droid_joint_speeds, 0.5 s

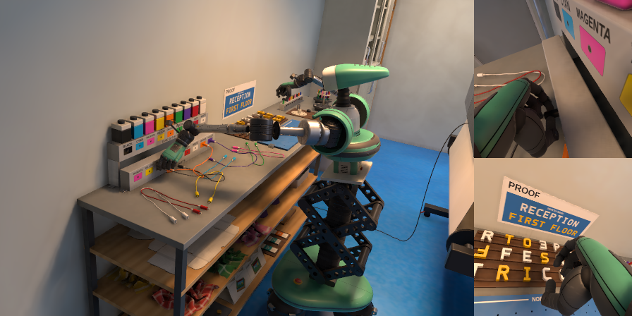R joints 48 84 -12 127 64 -83 65, 488 -339 228, 24 11 -96, 89 -42 18, 12, tips 17 28 107, 17 66 108, 6 43 75, -10 41 66, -22 39 60. L joints 105 44 -115 50 63 -71 118, 673 537 36, 33 5 -94, 11 -99 -2, 0, tips 13 -38 105, 18 -59 107, 7 -45 63, -10 -44 56, -22 -42 51. Torso joints 205. Base. Camera -264 1748 756, 40 -83 -39, -88 -46 9

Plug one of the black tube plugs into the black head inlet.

[-0.01, 0.02, 0.01, 0.01, 0.01, 0.01, 0.01, 0.87, 0.000, 0.000, 0.000, 0.000, 0.000, 0.000, 0.000, 0.000, 0.000, 0.000, 0.000, 0.000, 0.000, 0.000, 0.000, 0.09, 0.15, -0.10, 0.23, 0.00, 0.06, -0.01, 1.00, 0.000, 0.000, 0.000, 0.000, 0.000, 0.000, 0.000, 0.000, 0.000, 0.000, 0.000, 0.000, 0.000, 0.000, 0.000, -0.001, 0.001, 0.000, -0.002]
